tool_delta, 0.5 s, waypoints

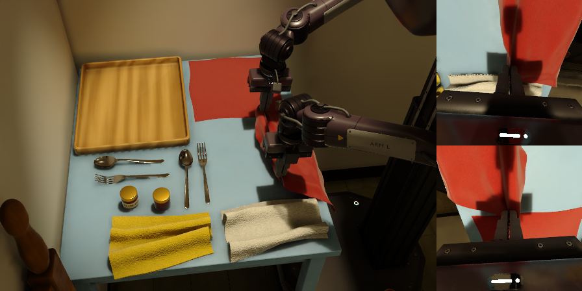R 131 968 995, -8 100 -1, -99 -8 -12, 2. L 158 968 765, -8 100 -1, 99 8 12, 2. Base. Camera 1039, 0 75 66, 100 0 0

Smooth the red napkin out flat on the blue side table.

R500496498500500500501 L500503499501499500501 B531500500
